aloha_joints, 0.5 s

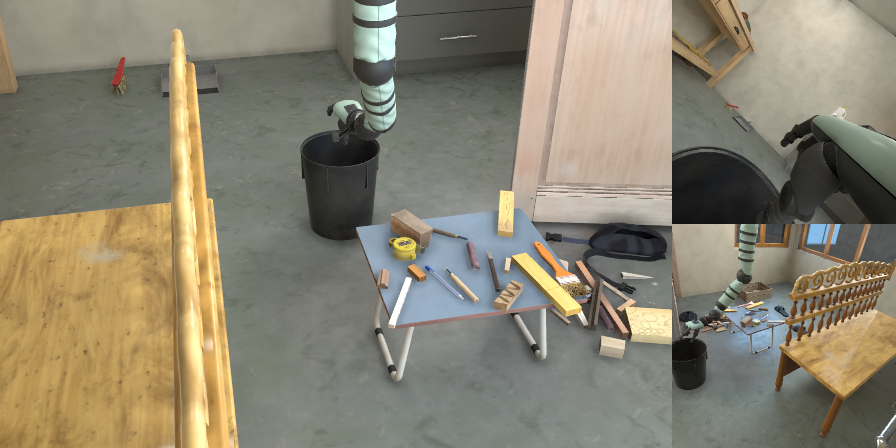R joints 92 -5 50 -31 24 -30, 144 -385 342, 22 -58 -79, 45 -66 60, 59, tips 15 -4 125, 25 97 126, 5 43 74, -11 40 66, -27 38 59. Torso joints 20. Base. Camera -177 1634 1330, 14 -83 -55, -99 -15 -2
[1.602, -0.087, 0.866, -0.547, 0.422, -0.517, 0.62, 0.015, -0.004, 0.125, 0.025, 0.097, 0.126, 0.005, 0.043, 0.074, -0.011, 0.040, 0.066, -0.027, 0.038, 0.059, 0.020, 0.000, 0.000, 0.000]

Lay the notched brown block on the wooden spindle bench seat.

[1.774, -0.162, 1.126, -0.791, 0.128, -0.712, 0.33, 0.015, 0.013, 0.124, 0.024, 0.079, 0.126, 0.005, 0.043, 0.074, -0.012, 0.040, 0.066, -0.027, 0.038, 0.059, 0.020, 0.000, 0.000, 0.000]
